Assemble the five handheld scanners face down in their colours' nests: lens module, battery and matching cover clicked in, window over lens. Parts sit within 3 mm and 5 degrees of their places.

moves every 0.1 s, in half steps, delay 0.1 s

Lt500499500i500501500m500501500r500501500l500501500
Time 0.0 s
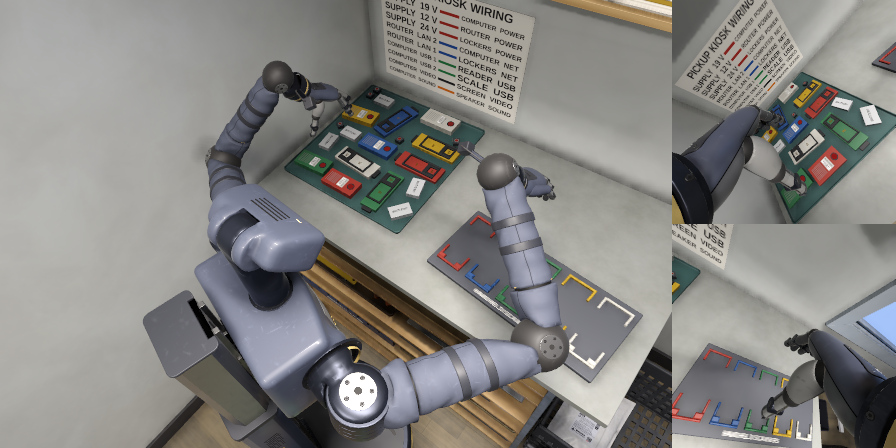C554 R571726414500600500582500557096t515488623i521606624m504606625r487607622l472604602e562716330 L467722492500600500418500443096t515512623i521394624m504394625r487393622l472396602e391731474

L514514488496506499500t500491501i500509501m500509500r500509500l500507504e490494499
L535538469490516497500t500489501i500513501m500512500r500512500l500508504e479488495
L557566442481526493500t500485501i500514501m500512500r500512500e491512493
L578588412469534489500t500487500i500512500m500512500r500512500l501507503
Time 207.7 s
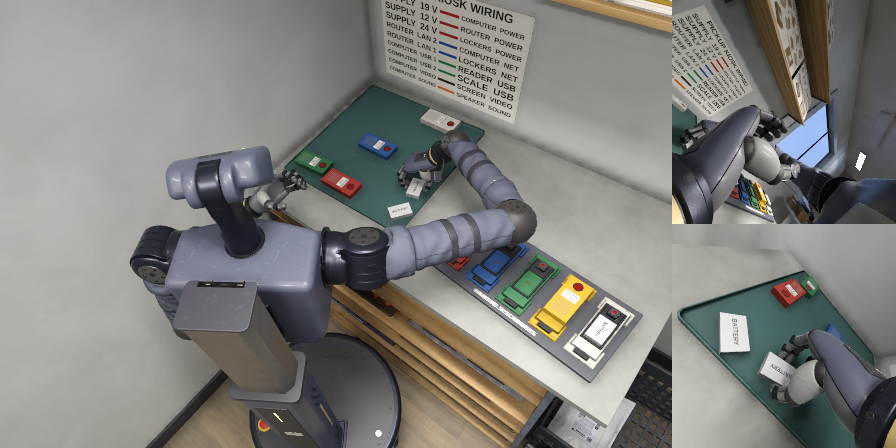C554 R521785482500600500409500541040t515519624i524575625m506575625r490540566l478539560e566723400 L442720432571462441451534420052t515486624i521420625m504420625r488419622l473417609e359792386

Ri500495500m500495500r500501500
Rt500499500i500499500m500501500r500500501
Rt501510498i499497499m500499499r500500499l500500499
Rt502519495i499493498m500494498r500500497l500500497
Rt502523494i499490498m500490497
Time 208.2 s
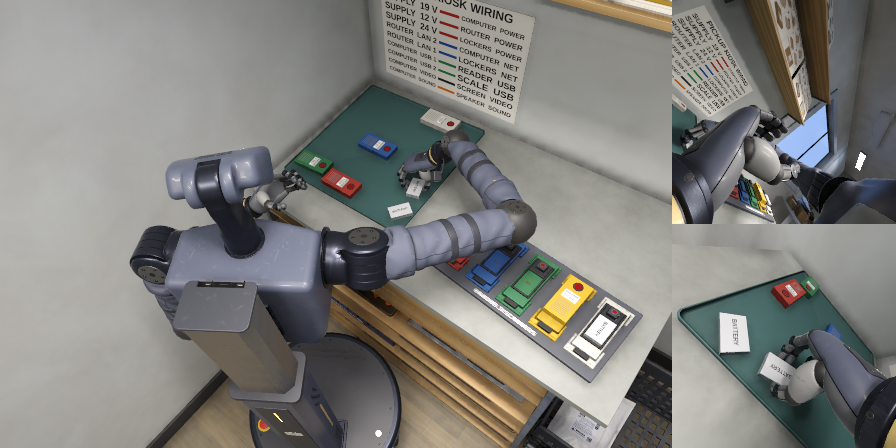C554 R521785482500600501409500541036t515522624i524574625m506574625r490540565l479539559e566723400 L442720432571462441451534420052t515486624i521420625m504420625r488419622l473417609e359792386

Rt502520495i499489498r500500497l501500497
Rt502521494i499488497m500489497r500500497l501501497
hold
Rr500500497l500500498
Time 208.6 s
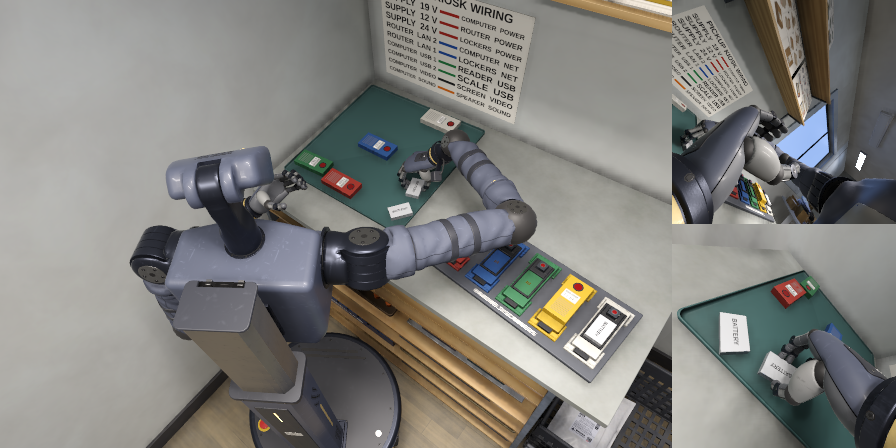C554 R521785482500600500409500541034t515524624i524573625m507573625r490540561l479540555e566723400 L442720432571462441451534420052t515486624i521420625m504420625r488419622l473417609e359792386

Ri499488498r500501497l500500498
hold
R500490500
R500472500r500501498l500501498
R503450496
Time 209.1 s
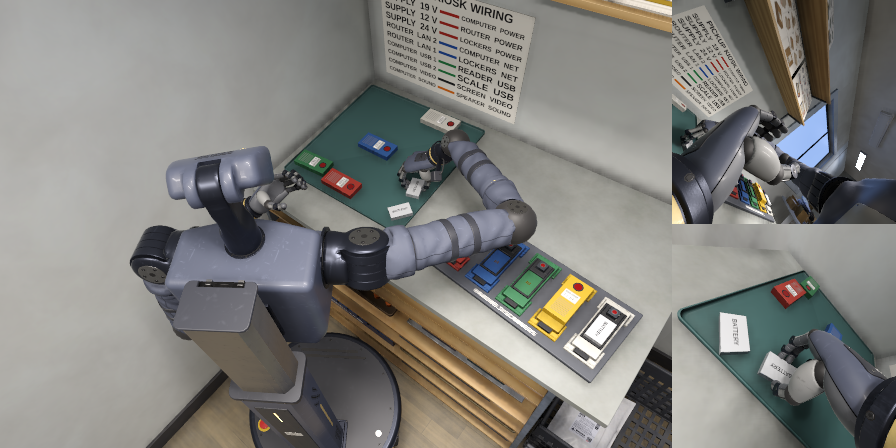C554 R521784482500600500409500541034t515524624i524573625m507573625r490541558l479540553e566723400 L442720432571462441451534420052t515486624i521420625m504420625r488419622l473417609e359792386

R508430487500502500500
R519428470500504500500m499490497r499501499l500501499
R532444450500508500500
R545466432498510502500
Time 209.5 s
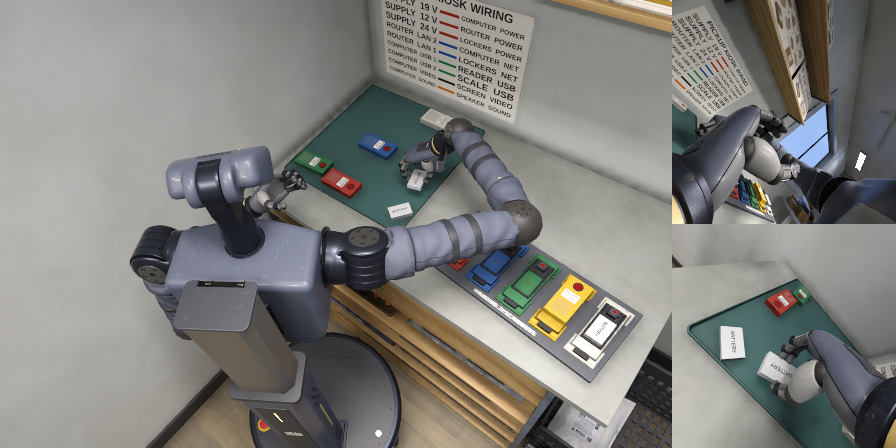C554 R523771479500600501409500542034t515524624i524573625m507573625r490542557l478541551e567719396 L442720432571462441451534420052t515486624i521420625m504420625r488419622l473417609e359792386

R555486417498512502500
R560498408500514500500
R561500404500516500500
R561500402498516500500
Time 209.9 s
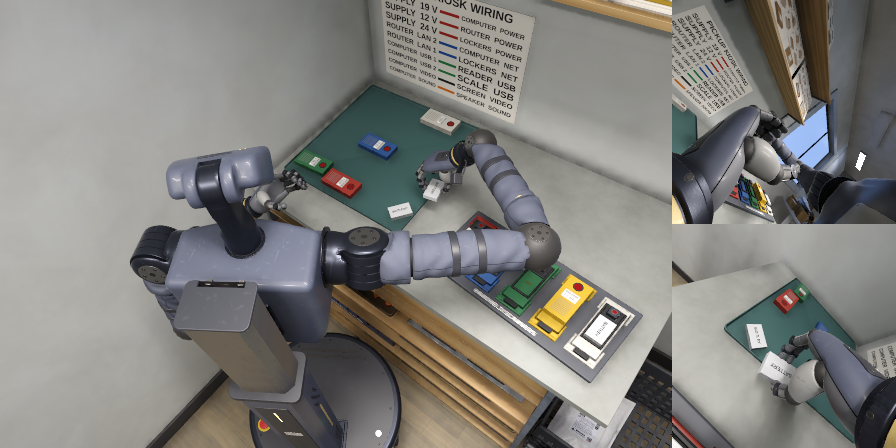C554 R534767462500600501414500551034t515524624i524573625m506573625r490542556l478542551e570712375 L442720432571462441451534420052t515486624i521420625m504420625r488419622l473417609e359792386

R563498404498514500500
R563500404500514500500e472468403
R563500404500514502500e466474404
R563502404500514502500
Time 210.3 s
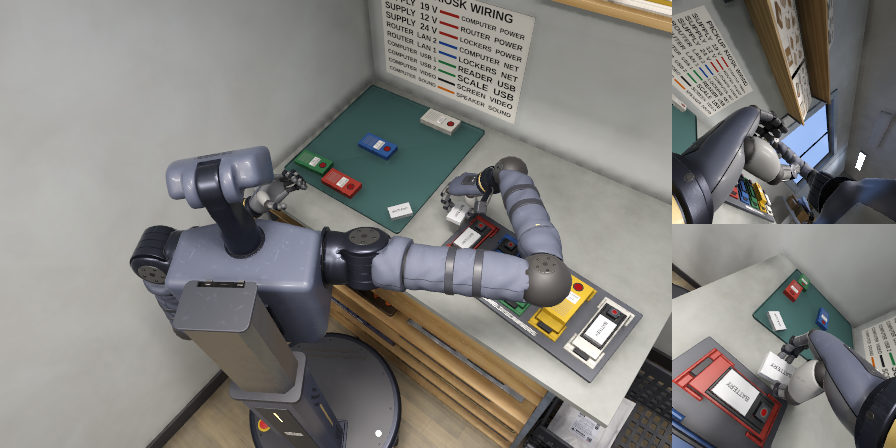C554 R550767438500600501421500561034t515524624i524573625m506573625r490542556l478542551e563701346 L442720432571462441451534420052t515486624i521420625m504420625r488419622l473417609e359792385

R563504404498516500500
R555510415498514500500
R545520428498510500500
R534522446498508500500
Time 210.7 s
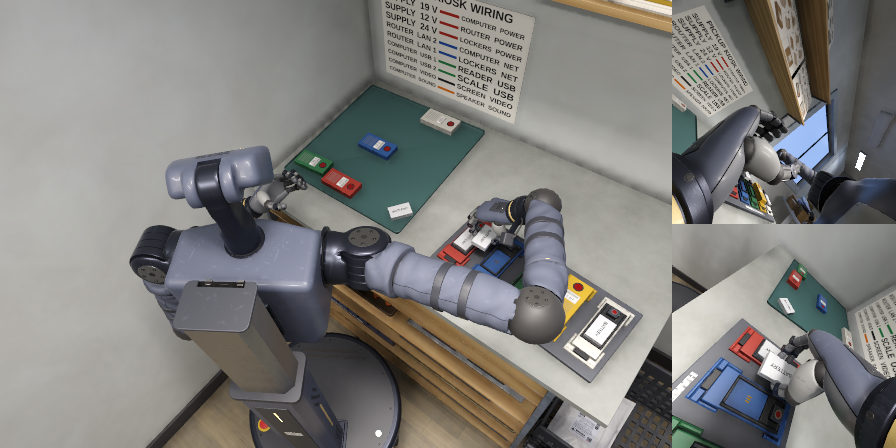C554 R561768420500600501427499569034t515524624i524573625m506573625r490542556l478542551e557698334 L442720432571462441451534420052t515486624i521420625m504420625r488419622l473417609e359792385

R523520467500506500500
R513512484
R503504494
hold
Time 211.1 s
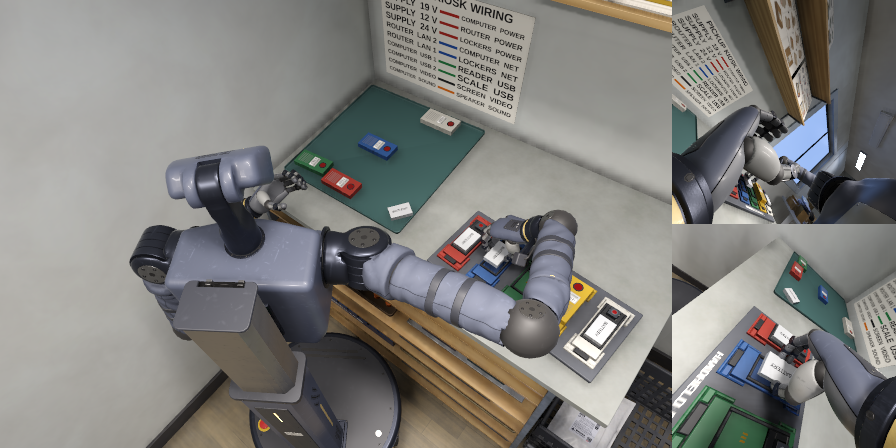C554 R567772412500600501430499572034t515524624i524573625m506573625r490542556l478542551e554698330 L442720432571462441451534420052t515486624i521420625m504420625r488419622l473417609e359792385

hold
hold
R500510500
R500520500
R500520500
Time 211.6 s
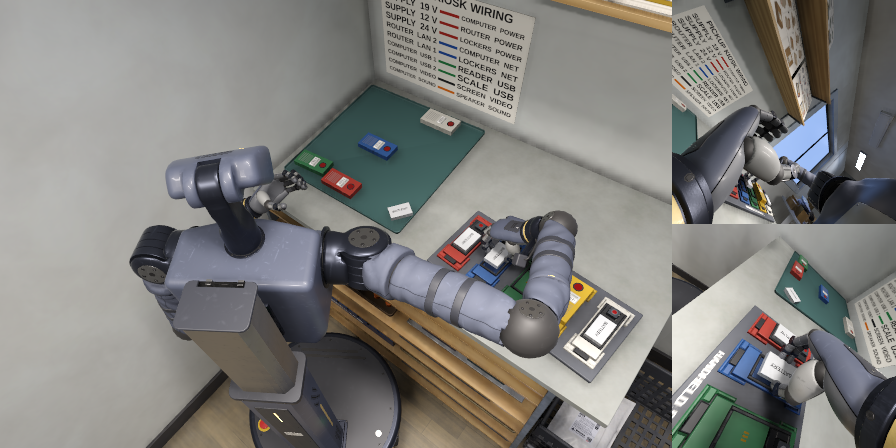C554 R567773411500600500430500572034t515524624i524573625m506573625r490542556l478542551e554698330 L442720432571462441451534420052t515486624i521420625m504420625r488419622l473417609e359792385

R500516500
R500512500
R500510500
R500508500
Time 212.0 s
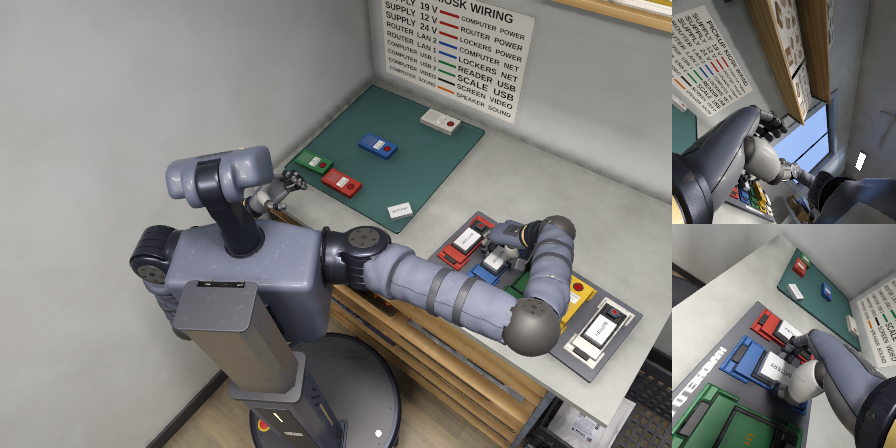C554 R567777411500600500430500572034t515524624i524573625m506573625r490542556l478542551e555699331 L442720432571462441451534420052t515486624i521420625m504420625r488419622l473417609e359792385

R500506500
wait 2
Rt500511498i499494499m500495499
R500498500t501500500i500499500m500499500
Rt500498500i500502500m500501500
Rt500498500i500503500m500503500
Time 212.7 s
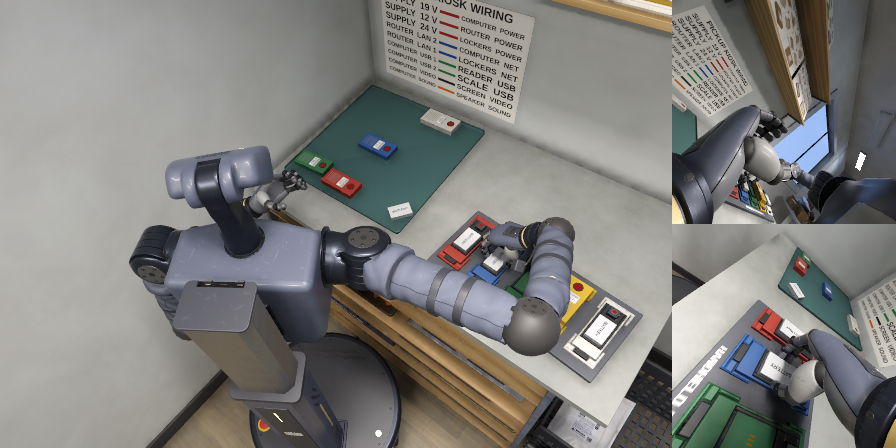C554 R567778411500600500430500572037t516522624i524574625m506574625r490542556l478542551e555699331 L442720432571462441451534420052t515486624i521420625m504420625r488419622l473417609e359792385

R500498500t500498500i500503500m500504500
R500496500t500498500
R498484500t500497500m500500499r500500501l500500501
R497476504t500497500m500499500r500500503l500499504
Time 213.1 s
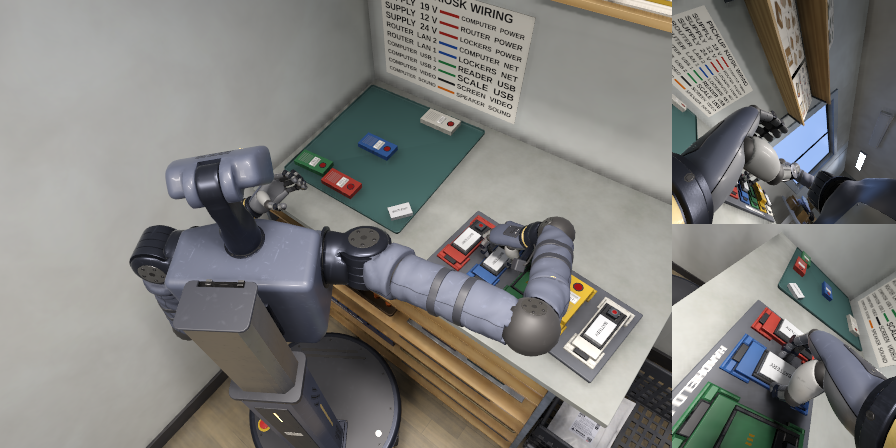C554 R567778411500600500430500572042t516520624i524577625m506578625r490542556l478542551e555699331 L442720432571462441451534420052t515486624i521420625m504420625r488419622l473417609e359792385

R488480514502500502500r500499503l500499503
R480488525505500505500r500498507l501498505
R477496529507500507500l500500503
R482502524505500507500r500500504l500500503
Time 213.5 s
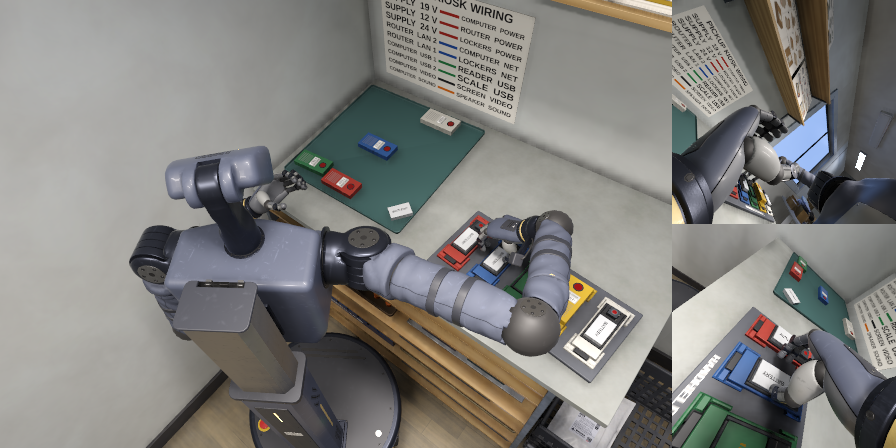C554 R564774414498600502430497572044t515517624i524577625m506577625r490541560l478540554e555699331 L442720432571462441451534420052t515486624i521420625m504420625r488419622l473417609e359792385

R490508513r500500502l500500502
R495512503502500500500r500500502
R498516500
R500520498l501500501
